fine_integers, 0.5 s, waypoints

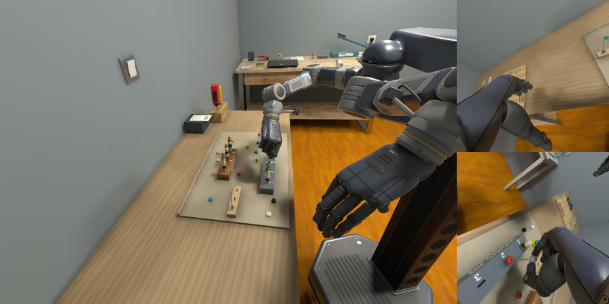R 454 -214 917, 34 -1 -94, 1 100 0, 4, tips 18 32 106, 18 60 108, 6 43 69, -10 41 62, -21 40 56. L 442 229 1088, 0 0 -100, -100 0 0, 96, tips 15 12 123, 21 -106 124, 4 -106 125, -13 -107 122, -28 -104 102. Base. Camera 669 457 1402, -9 -83 -55, -98 15 -8
45359,-21405,91663,198,27926,-47,417,1801,3246,10629,1806,6000,10795,604,4324,6930,-961,4064,6214,-2123,4013,5597,44227,22947,108779,22211,-22217,-43,9600,1506,1198,12309,2109,-10566,12423,401,-10619,12530,-1253,-10691,12154,-2813,-10437,10222,0,0,0

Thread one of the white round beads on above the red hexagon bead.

45372,-21285,89996,219,28479,38,212,1806,3343,10575,1895,5761,10709,598,4325,6923,-1050,4067,6268,-2091,4020,5587,44230,22956,108780,22205,-22210,-55,9600,1506,1198,12309,2109,-10565,12424,401,-10619,12530,-1253,-10691,12154,-2813,-10437,10222,0,0,1
